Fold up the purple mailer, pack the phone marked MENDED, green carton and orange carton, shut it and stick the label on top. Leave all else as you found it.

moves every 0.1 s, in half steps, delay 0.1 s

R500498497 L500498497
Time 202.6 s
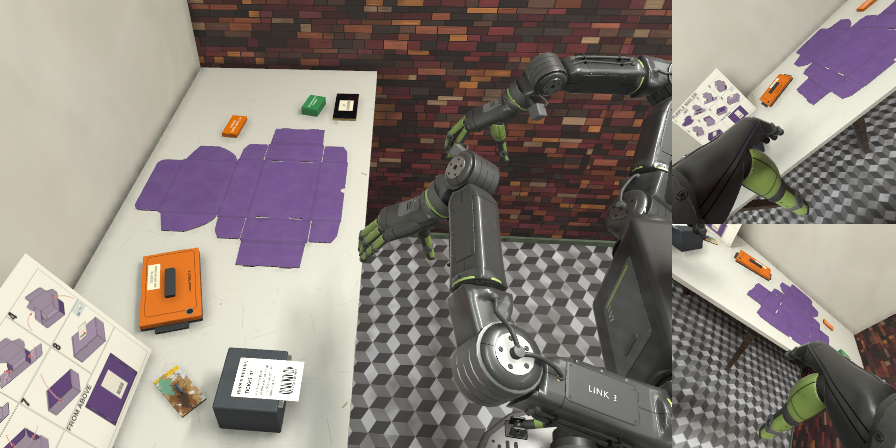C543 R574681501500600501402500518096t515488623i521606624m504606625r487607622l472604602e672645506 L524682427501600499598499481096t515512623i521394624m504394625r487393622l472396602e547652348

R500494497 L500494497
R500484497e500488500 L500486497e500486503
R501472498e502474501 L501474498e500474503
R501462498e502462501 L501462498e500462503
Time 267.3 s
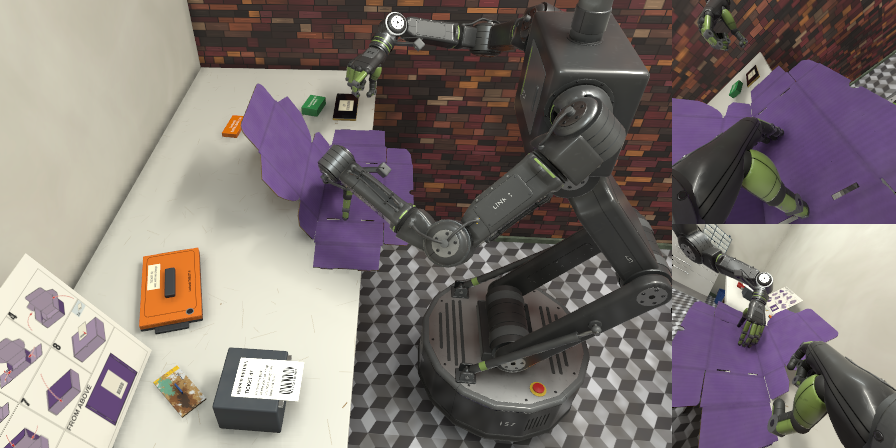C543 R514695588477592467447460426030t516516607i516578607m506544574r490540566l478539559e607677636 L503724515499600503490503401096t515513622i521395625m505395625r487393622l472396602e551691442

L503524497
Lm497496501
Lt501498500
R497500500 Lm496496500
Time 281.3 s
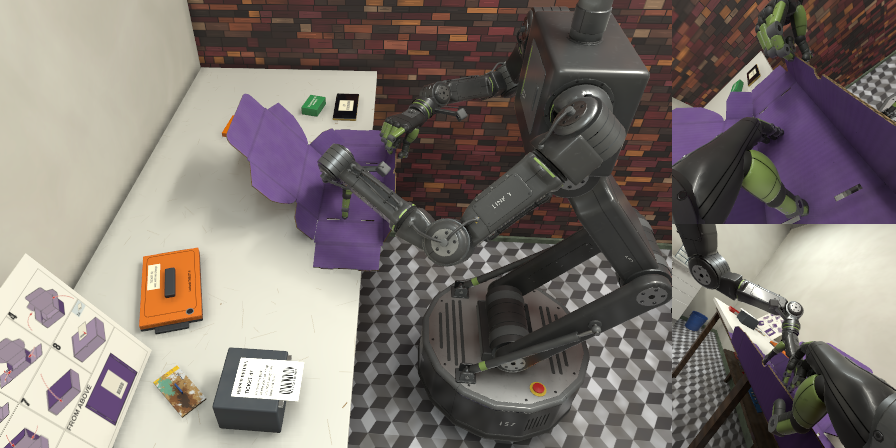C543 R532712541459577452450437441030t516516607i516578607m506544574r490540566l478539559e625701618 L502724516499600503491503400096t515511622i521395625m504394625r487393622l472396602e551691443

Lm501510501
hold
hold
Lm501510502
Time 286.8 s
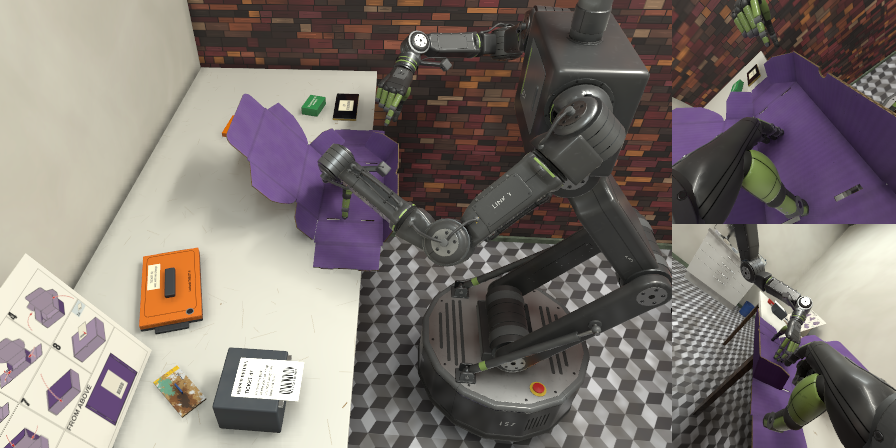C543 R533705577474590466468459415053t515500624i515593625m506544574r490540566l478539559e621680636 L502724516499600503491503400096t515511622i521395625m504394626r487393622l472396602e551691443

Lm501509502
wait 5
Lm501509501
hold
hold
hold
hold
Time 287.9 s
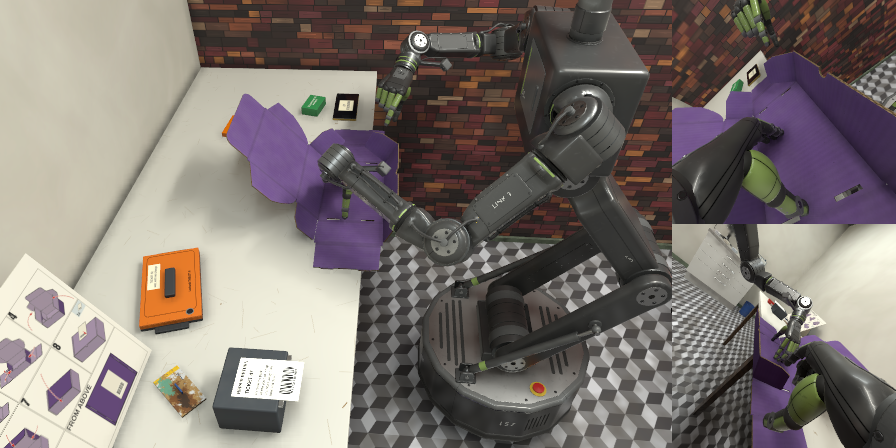C543 R533705577474590466468459415053t515500624i515593625m506544574r490540566l478539559e621680636 L502724516499600503491503400096t515511622i521395625m504394625r487393622l472396602e551691443

R498498499e500522487
Re499550467
Re497564453
Re494564448 Lm501509503
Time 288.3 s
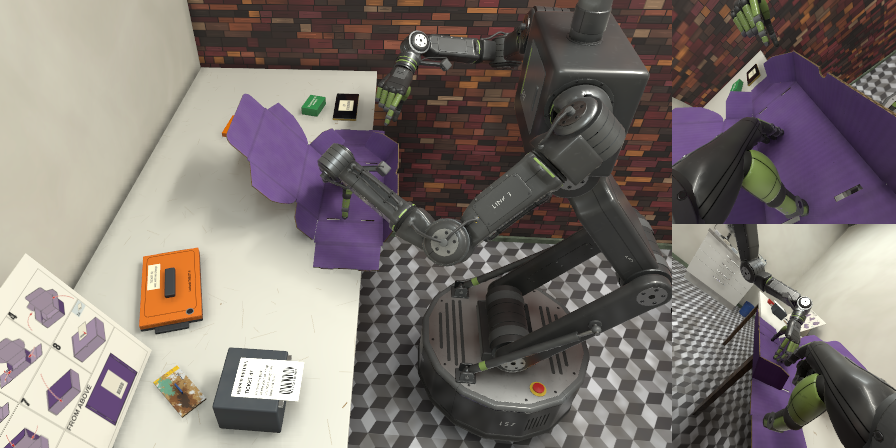C543 R533705577474590466468459415053t515500624i515593625m506544574r490540566l478539559e621685633 L502724516499600503491502400096t515511622i521395625m504394625r487393622l472396602e551691443

R498500499e489560444
Re484558442
R497498500e481554439
Re476550435
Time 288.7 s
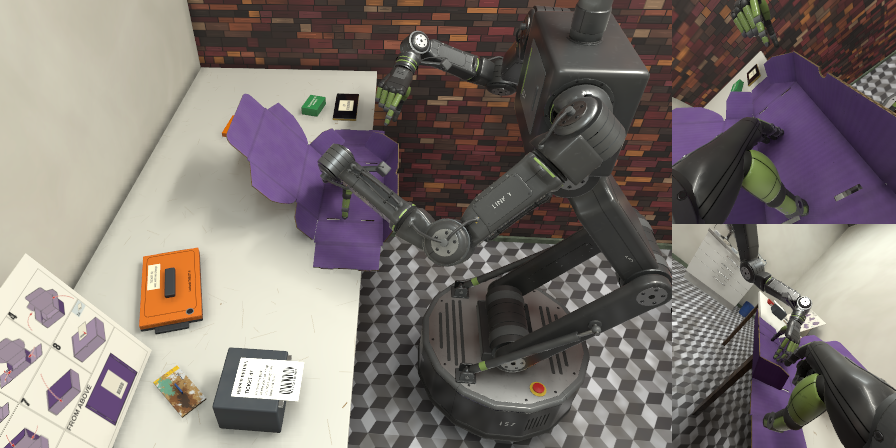C543 R534705577474590466468459415053t515500624i515593625m506544574r490540566l478539559e619699621 L502724516499600503491503400096t515511622i521395625m504393625r487393622l472396602e551691443

Re473544433
R498500499e472538434
Re481522458
hold
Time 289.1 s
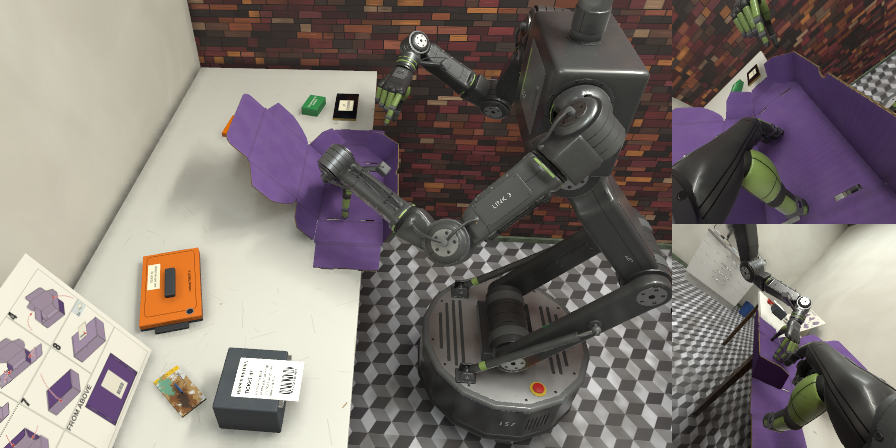C543 R533705577474590466468458415053t515500624i515593625m506544574r490540566l478539559e613709606 L502724516499600503491503400096t515511622i521395625m504393625r487393622l472396602e551691443

hold
hold
R500500500502502501500t501501500i500498500
R506504508509504508500t501504498i500494495 Lt500496501
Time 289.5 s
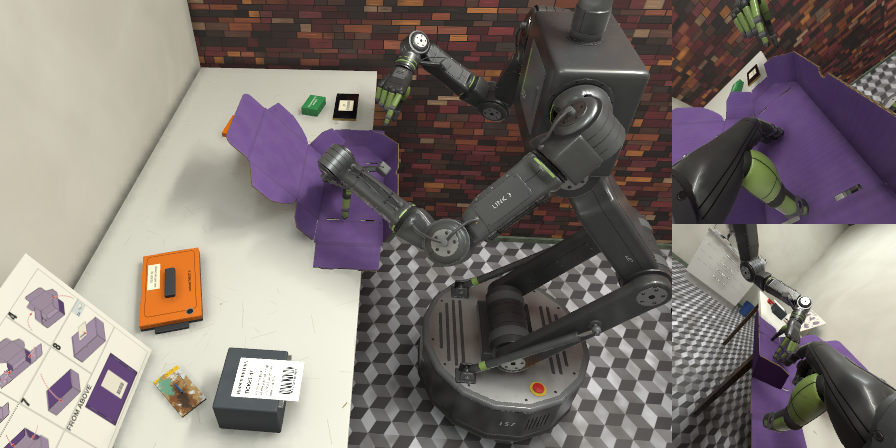C543 R533705577474590466468459415053t515500624i515593625m506544574r490540566l478539559e612709604 L502724516499600503491503400096t515511622i521395625m504393625r487393622l472396602e551691443

R514510517517504517500t500505497
R519514524522504524500t500506495i500495494 Lm501510502
R524516528523506525500t500505499i500498501
R522516529523506525500t500509501i500492501m500500498r500500498l501500499
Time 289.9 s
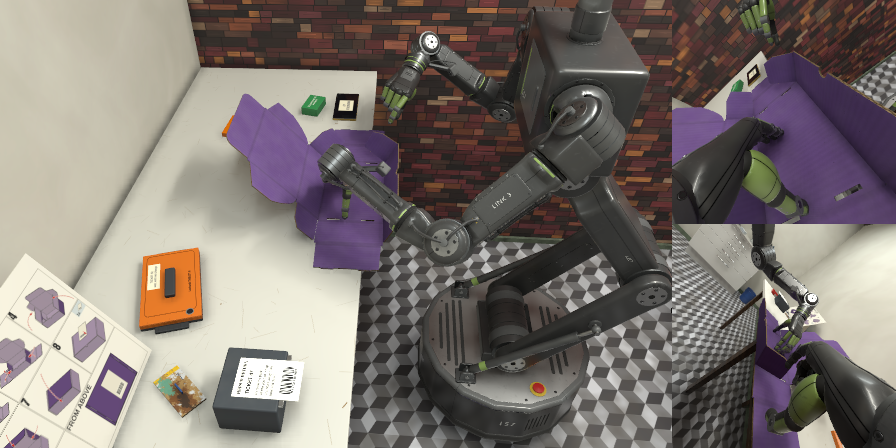C543 R537708583458589481470467410042t515507620i515586620m506544574r490540566l478539559e623710604 L502724516499600503491503400096t515511622i521395625m504394625r487393622l472396602e551691443

R521518528525506526500t500500498i500500499m500499500r500501500l501500500
R521518528525506526500t500503498i500497499r500500499
R521518528525508526500t500506497i500495499m500500498r500500498l500500498e562506463
R521518528525508526500t500499500i500501500m500501500r500500501l500500501e560506456
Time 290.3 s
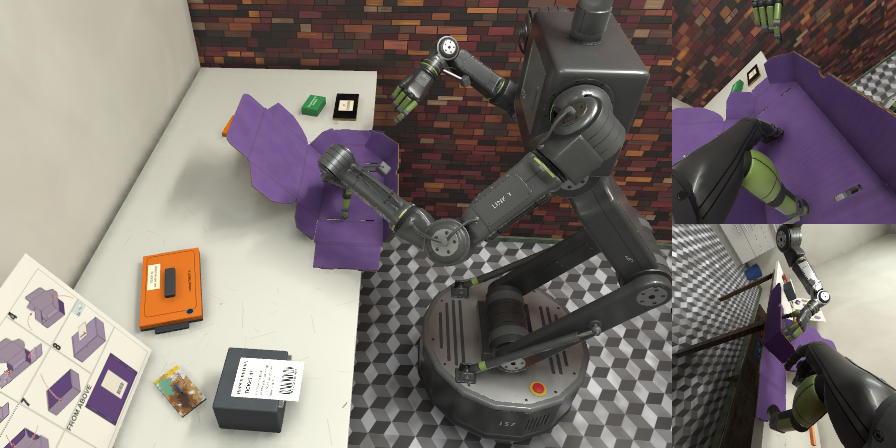C543 R541711589443582497472477407037t515511620i515583620m506543574r490540565l479539559e633711601 L502724516499600503491503400096t515512622i521395625m504394625r487393622l472396602e551691443

R521520528525506526500t500502500i500498499m500500499r500500499l500500499 Lm501509502
R521520528523506525500t500504500i500496499m500500497r500500497l500500498
R520520530523506525500t500505499m500500497r500500497
R515528526524506528500i500497499m500500497r500500497
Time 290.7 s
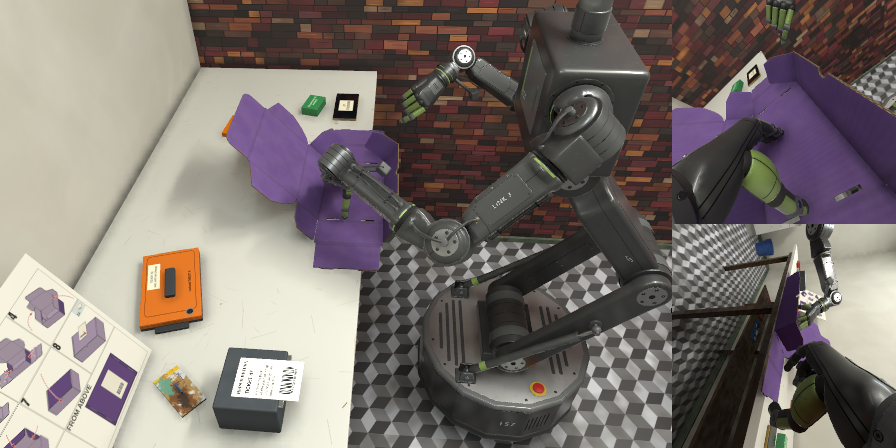C543 R545715596428568514471488405030t515516620i515578619m506544571r490540563l479540557e647712591 L502724516499600503491503400096t515511622i521395625m504394625r487393622l472396602e551691443

R508538522522506529500t500501500i500499500m500500497r500500497l501501498e551490452 Lm502509502
R491558514518504531500t500501500i500499500m500500497l501501498e547484475
R475574505513502532500t500491498i500509499m500500505r500500505l500499504e531484497
R458566504509502526500t500492502i500507501r500500505e499498507
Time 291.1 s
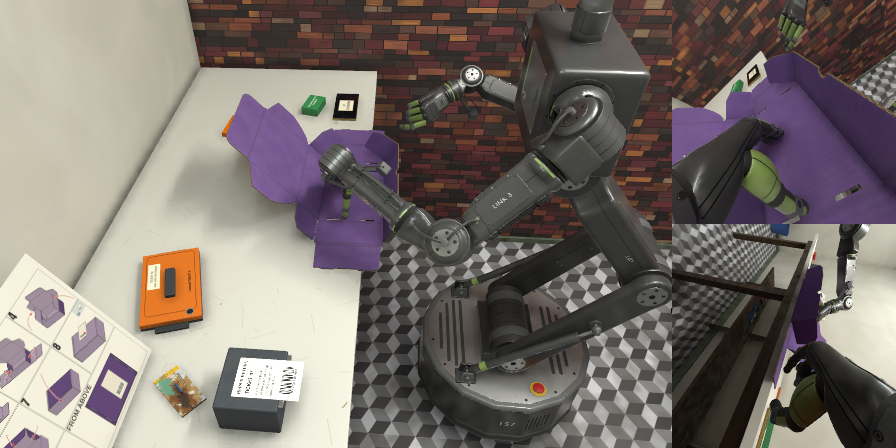C543 R545725601415547525469495405027t515518619i515576619m506544567r490540560l479540555e658709582 L502724516498600503491503400096t515511622i521395625m504394625r487393622l472396602e551691443

R444546505507502519500t500498503i500501501m500500503r500501503l500499502e465516504 L505528494
R435518506t500496499i500503499m500500502r500500502l500500501
R436490504503500503500i500503499 Lt501496502
R460456498504504501500
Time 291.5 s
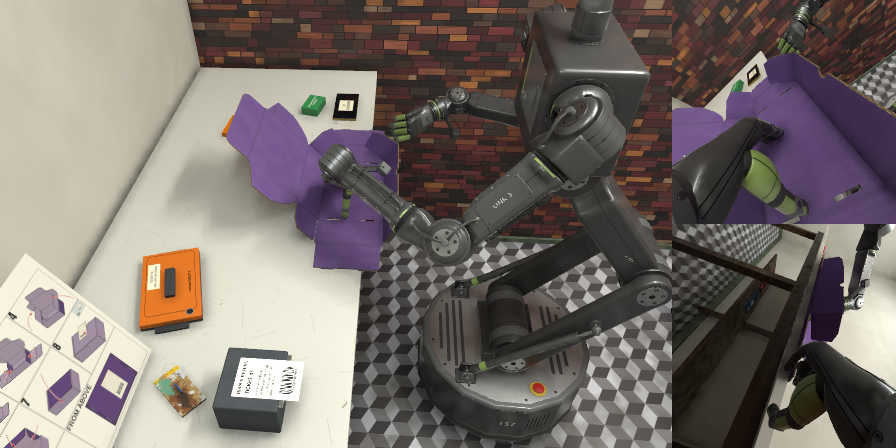C543 R531731602411535528469496405039t515510619i515583618m506543574r490540566l479539559e649712585 L502724516498600503491503400096t515512622i521395625m504394625r487393622l472396602e551691443

R488434493504510501500t497499499
R499432486500510503500t499500500i499502500 Lt501496500m502508502
R497442485492506504500t499500500
R495460488480496502500t501500499e489504504 Lm502508502
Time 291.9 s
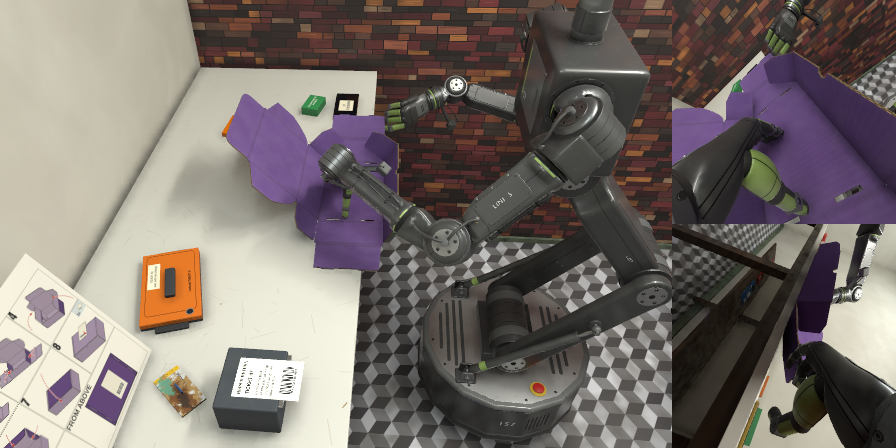C543 R530718600412533533463495407041t514508618i516585619m506543574r490540566l478539559e650712585 L502724516498600503491503400096t515512622i521395625m504394625r487393622l472396602e551691443

R492476491472486500500t501500499i499501499 Lt501495501
R491484495469482500500i499501499 Lm502508502
R491486495467482501500
R490486494467484499500
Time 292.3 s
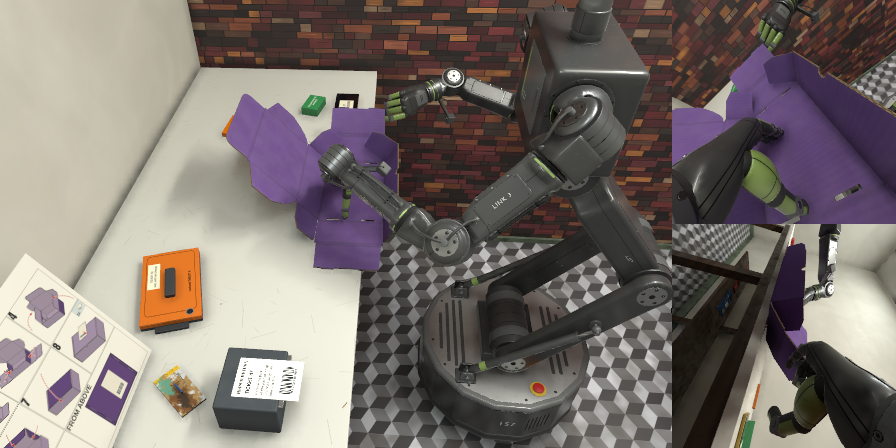C543 R529715598409538517473476407041t515508617i515586618m506543574r490540566l478539559e647712589 L502724516498600503491503400096t515511622i521395625m504394625r487393622l472396602e551691443

R491486489469484497500
R492484478469484490500
R494484469472486484500 Lm503508502
R496482465471486481500
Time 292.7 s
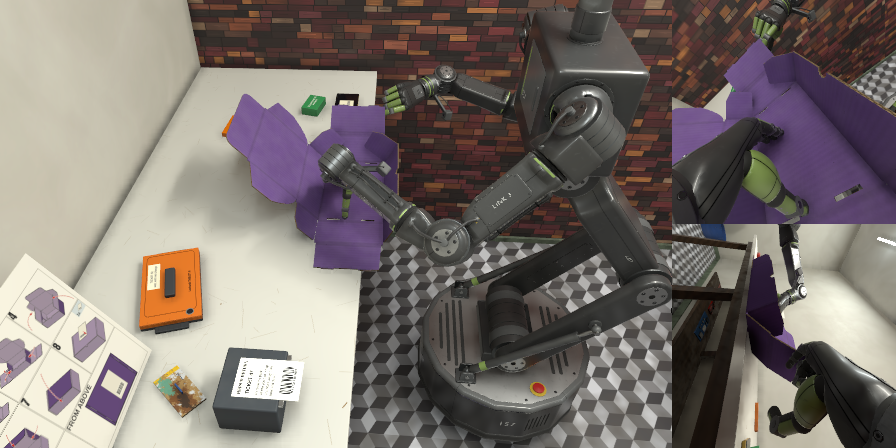C543 R527712594410544496482456412041t515508617i515586618m506543574r490540566l478539559e642712594 L502724516498600503491503400096t515511622i521395625m504394625r487393622l472396602e551691443

R495482462473486480500
R492484462478486476500
R490486463482488472500i499500501
R484490463487488468500i500500501
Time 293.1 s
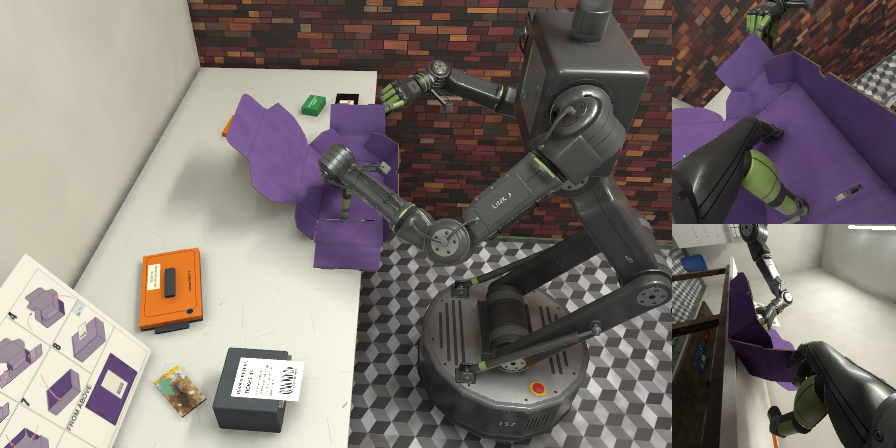C543 R527709586420556478482443420041t515508617i515586618m506543574r490540566l478539559e637711599 L502724516498600503491503400096t515511622i521395625m504394625r487393622l472396602e551691443

R480492462493488468500
R478494464496488468500
R480496465496488465500 Lm502508503
R479502466496488465500
